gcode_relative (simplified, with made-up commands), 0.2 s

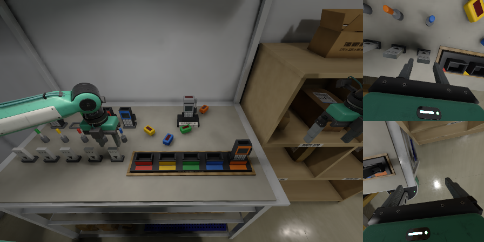R 471 -430 219, 0 0 -100, 7 -100 0, 110. L 480 307 120, 0 0 -100, 7 -100 0, 52. Base. Camera 137 5 570, 74 5 -68, 7 -100 0

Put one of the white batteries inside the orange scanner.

T2 G91 G1 X-2.9 Y0.5 Z-9.8 A-0.5 B0.0 C0.5 S51.8
